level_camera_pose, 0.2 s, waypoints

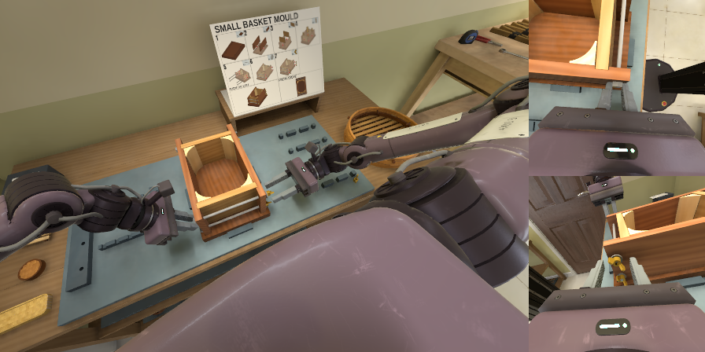R 24 509 288, -89 25 -39, -36 15 92, 46. L -194 509 193, 46 86 21, 40 0 -91, 16. Base. Head -35 56. Camera 638, 0 83 56, 100 0 0
R506627322411525461464515592046 L452627298546586521540500409016 B500500500 E500500

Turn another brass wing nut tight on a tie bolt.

R506627322412525461457488589022 L452627298545587521541500409000 E501500
